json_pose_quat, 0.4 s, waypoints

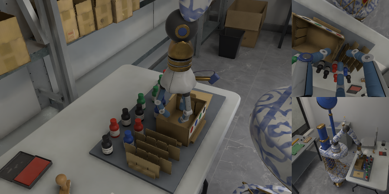R 406 128 695, 0 1 -100, -15 99 1, 41, tips 0 -36 147, 22 13 147, -22 13 147. Base. Camera 90 579 1147, 56 -59 -59, -73 -68 -3
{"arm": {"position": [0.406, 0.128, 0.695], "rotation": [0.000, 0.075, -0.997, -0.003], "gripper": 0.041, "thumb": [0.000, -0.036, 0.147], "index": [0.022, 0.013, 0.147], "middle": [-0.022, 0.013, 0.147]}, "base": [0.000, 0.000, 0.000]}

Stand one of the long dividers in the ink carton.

{"arm": {"position": [0.407, 0.176, 0.660], "rotation": [0.000, 0.096, -0.995, -0.003], "gripper": 0.023, "thumb": [0.000, -0.023, 0.145], "index": [0.012, 0.007, 0.144], "middle": [-0.012, 0.007, 0.144]}}
